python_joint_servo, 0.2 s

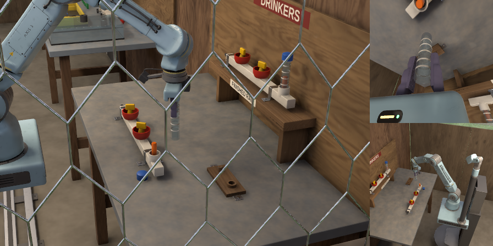R joints 10 32 -20 92 -7 68 -27, 553 -213 205, 1 -1 -100, 42 91 0, 24. Torso joints 497. Base. Camera 151 -1421 787, 30 84 -44, 94 -33 1
arm.servo_j([0.178, 0.558, -0.342, 1.597, -0.118, 1.188, -0.473])
arm.gripper.move(0.024)
torso.move(0.497)
base.move(0.000, 0.000, 0.000)

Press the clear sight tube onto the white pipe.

arm.servo_j([0.151, 0.470, -0.352, 1.753, -0.114, 1.110, -0.445])
arm.gripper.move(0.014)
